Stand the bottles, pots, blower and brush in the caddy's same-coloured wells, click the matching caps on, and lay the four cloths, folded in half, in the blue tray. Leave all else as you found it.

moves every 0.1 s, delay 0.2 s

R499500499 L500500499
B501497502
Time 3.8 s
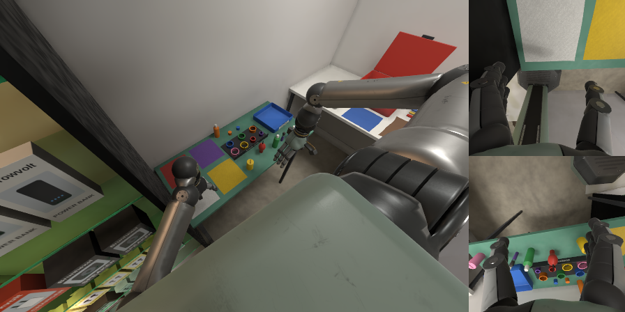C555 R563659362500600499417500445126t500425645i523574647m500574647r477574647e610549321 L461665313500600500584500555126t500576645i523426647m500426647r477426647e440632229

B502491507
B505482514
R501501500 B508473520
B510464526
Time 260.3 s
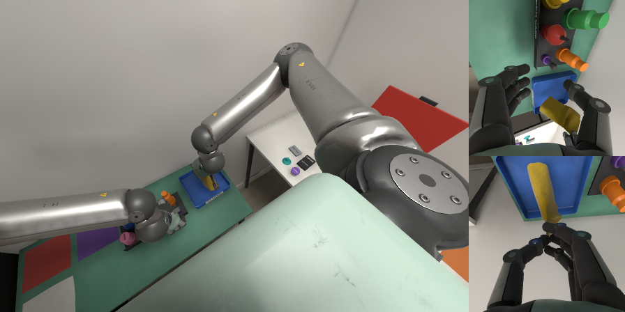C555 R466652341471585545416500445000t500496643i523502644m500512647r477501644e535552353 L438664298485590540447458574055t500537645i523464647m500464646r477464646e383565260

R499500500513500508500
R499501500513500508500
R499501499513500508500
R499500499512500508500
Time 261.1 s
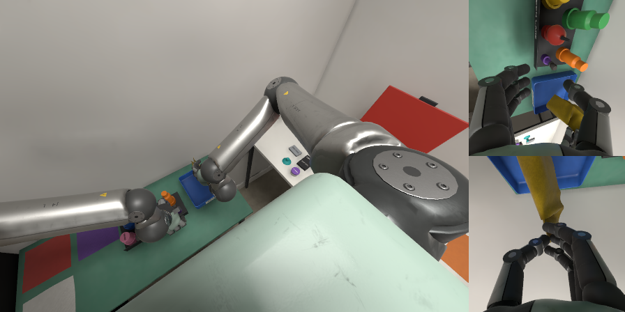C555 R464652343454554570416499446000t500496643i523502644m500512647r477501644e532571350 L438664298485590540447458574055t500537645i523464647m500464646r477464646e383565260

hold
hold
hold
hold
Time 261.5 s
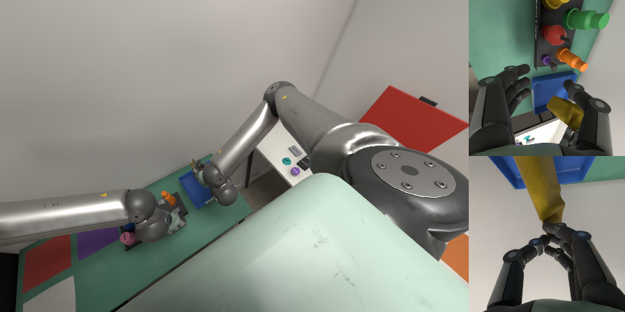C555 R464652343453550573416500445000t500496643i523502644m500512647r477501644e532574349 L438664298485590540447458574055t500537645i523464647m500464646r477464646e383565260

hold
hold
hold
hold
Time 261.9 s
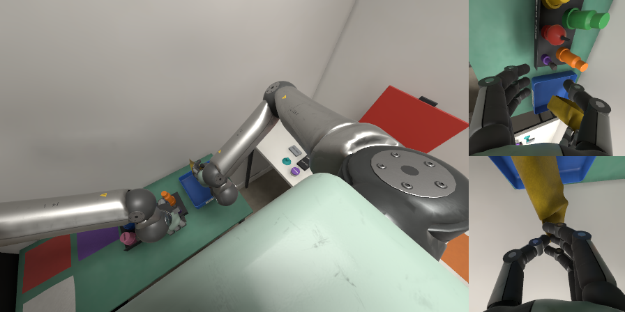C555 R464652343453550572416500445000t500496643i523502644m500512647r477501644e532574349 L438664298485590540447458574055t500537645i523464647m500464646r477464646e383565260

hold
hold
hold
hold
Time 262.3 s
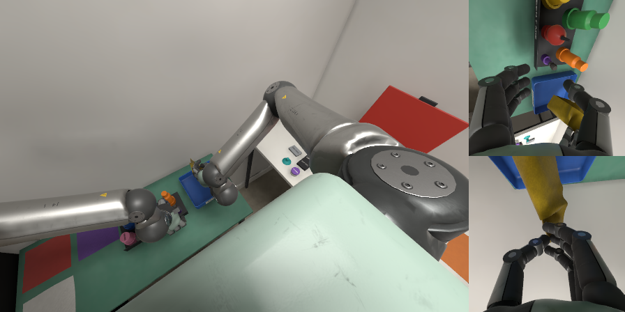C555 R464652343453550572416500445000t500496643i523502644m500512647r477501644e532574349 L438664298485590540447458574055t500537645i523464647m500464646r477464646e383565260

hold
hold
hold
hold
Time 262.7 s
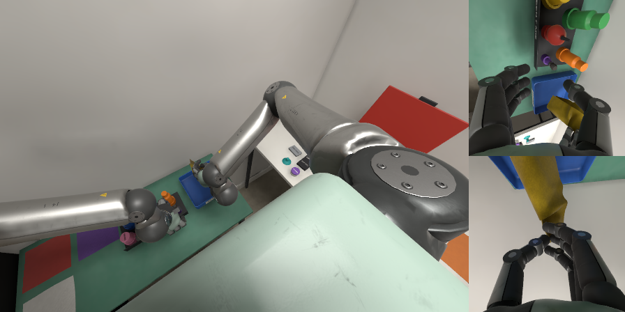C555 R464652343453550572416500445000t500496643i523502644m500512647r477501644e532574349 L438664298485590540447458574055t500537645i523464647m500464646r477464646e383565260

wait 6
B498500500
B489497500
B476491500
R503498496 L503498497501500501500 B465486500
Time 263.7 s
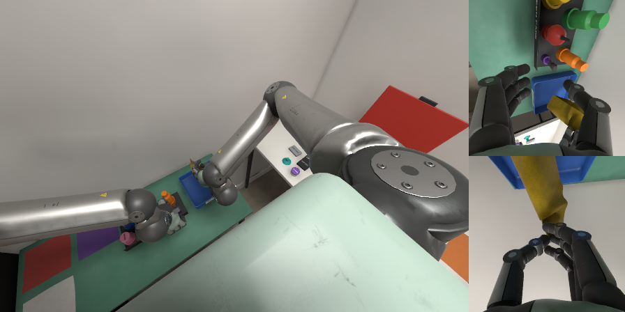C555 R464652343453550572416500445000t500496643i523502644m500512647r477501644e532574349 L438664298485590540447458574055t500537645i523464647m500464646r477464646e383565259

B463486500
B470489500
B486495500
L494502503
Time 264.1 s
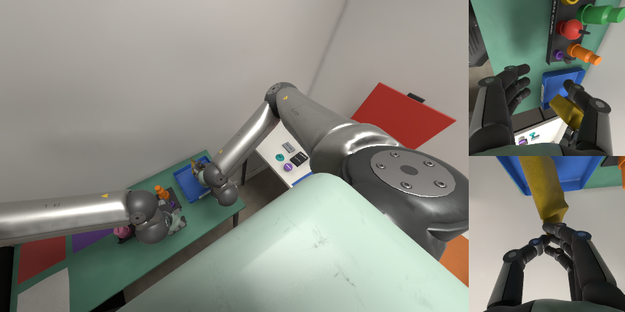C555 R465652343453550573416500445000t500496643i523502644m500512647r477501644e533575349 L439664298485590541447458574055t500537645i523464647m500464646r477464646e384565260

B502501500
B500500500
B498499500
B496498500
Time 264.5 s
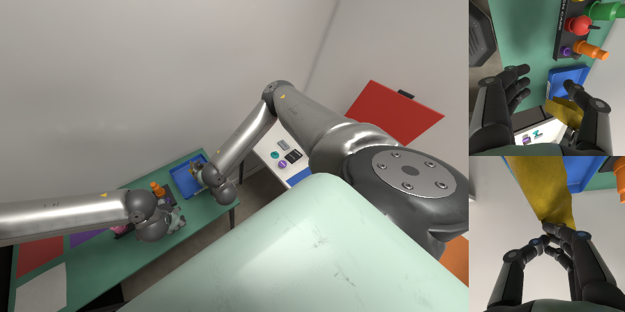C555 R463653343453550572416500445000t500496643i523502644m500512647r477501644e531573349 L438664298485590541447458574055t500537645i523464647m500464646r477464646e383565260

B494498500
B493498500
B493498500
B493497500
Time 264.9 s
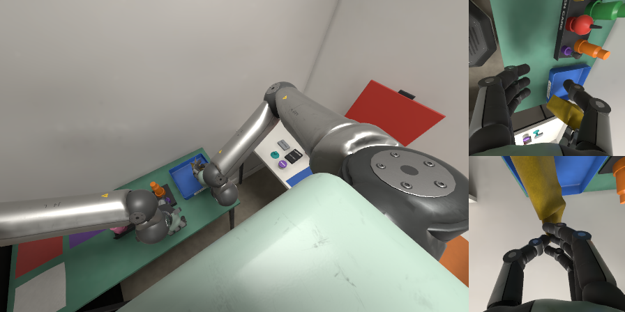C555 R464652343453550572416500445000t500496643i523502644m500512647r477501644e532574349 L438663298485590541447458574055t500537645i523464647m500464646r477464646e384565260

B493497500
B492497500
B491497500
B491497500
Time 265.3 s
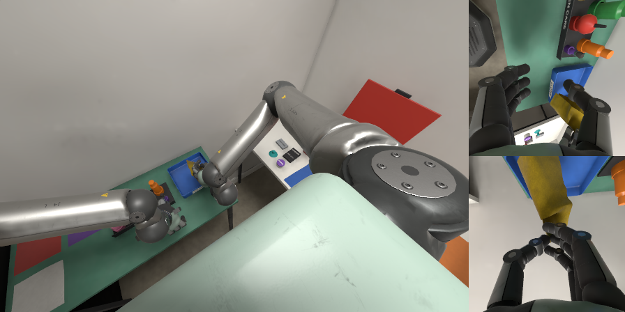C555 R464652343453550572416500445000t500496643i523502644m500512647r477501644e532574349 L438664298485590541447458574055t500537645i523464647m500464646r477464646e384565260

B491497500
B491496500
B490496500
B490496500
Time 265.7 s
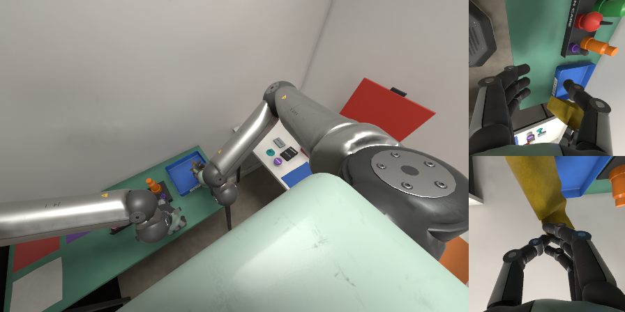C555 R464652343453550572416500445000t500496643i523502644m500512647r477501644e532574349 L438664298485590541447458574055t500537645i523464647m500464646r477464646e383565260

B490497500
B490496500
B490496500
B490496500
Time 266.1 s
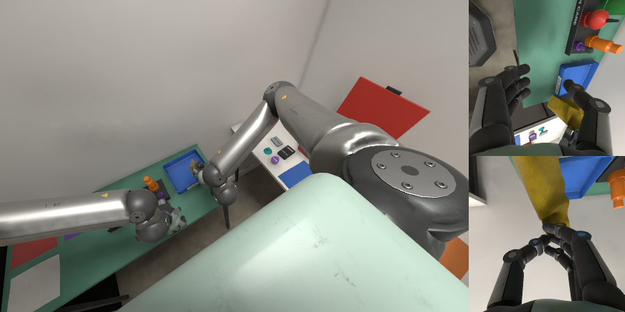C555 R464652343453550572416500445000t500496643i523502644m500512647r477501644e531574349 L438664298485590541447458574055t500537645i523464647m500464646r477464646e383565260

B490497500
B490497500
B491497500
B492497500
